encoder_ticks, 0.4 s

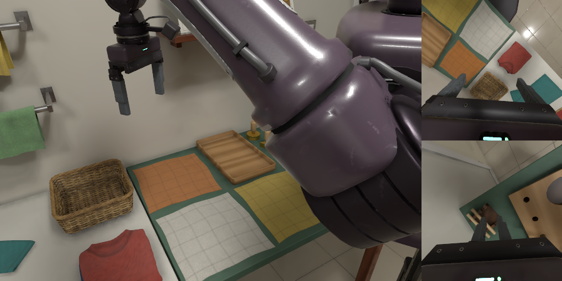R joints -4 112 -65 84 -11 10 64, 239 -745 102, 17 -28 -94, -45 83 -33, 23. L joints 131 -1 -117 73 -78 47 159, 512 -17 406, 0 0 -100, 0 100 0, 110. Torso joints 801. Base. Camera 102 451 648, 40 -76 -51, -89 -45 -4
2008,3319,1304,3009,1918,2161,2773,23,3543,2042,713,2880,1164,2584,3852,110,801,0,0,2048

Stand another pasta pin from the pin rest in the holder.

1877,3236,1573,2910,1672,2098,2564,23,3544,2043,714,2881,1164,2584,3852,110,801,0,0,2048
